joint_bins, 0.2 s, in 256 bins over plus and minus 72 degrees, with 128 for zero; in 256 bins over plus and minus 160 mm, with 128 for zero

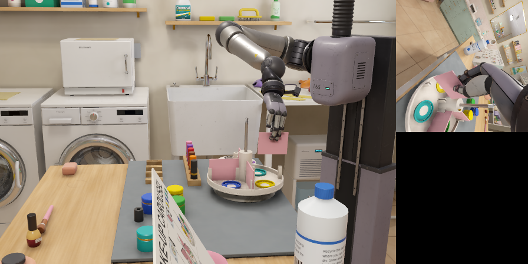R joints 108 23 70 111 -113 -42 40, 457 118 168, 18 -3 -98, 49 87 6, 0, tips 12 33 105, 20 45 106, 5 45 105, -8 35 49. Torso joints 833. Base. Camera 1294 948 486, -56 -79 -26, -82 58 1

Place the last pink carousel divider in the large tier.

126 128 126 126 126 130 127 0 128 128 128 128 128 128 128 128 128 128 128 128 128 128 128 128
